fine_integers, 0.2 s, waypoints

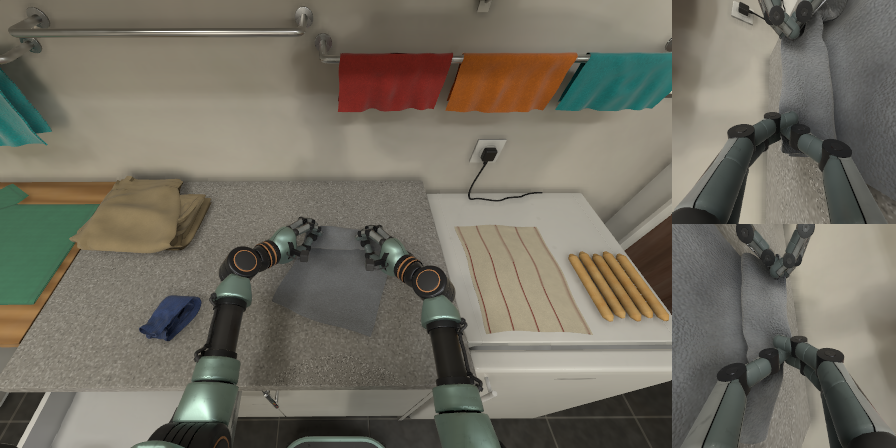R 597 -69 220, 78 54 -31, 41 -7 91, 0, tips 0 -2 143, 12 -4 143, -12 8 147. L 618 53 220, 70 -62 -36, -42 5 -91, 0, tips 0 4 144, 12 7 143, -12 -7 148. Base. Head 0 50. Camera 130 0 837, 64 0 -77, 0 -100 0
59732,-6943,21996,13442,18327,15508,0,0,-168,14348,1152,-355,14340,-1151,754,14730,61771,5257,21982,-12075,20034,-15372,0,0,352,14448,1151,691,14261,-1152,-726,14797,0,0,0,-3,8793

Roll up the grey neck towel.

59565,-6892,21820,12057,17690,15736,14,0,2386,12560,1151,-1956,13296,-1151,-1970,13209,61479,5347,21852,-10838,19236,-15957,58,0,-2432,12503,1152,2099,13346,-1151,2208,13178,-59,-9,0,31,8807
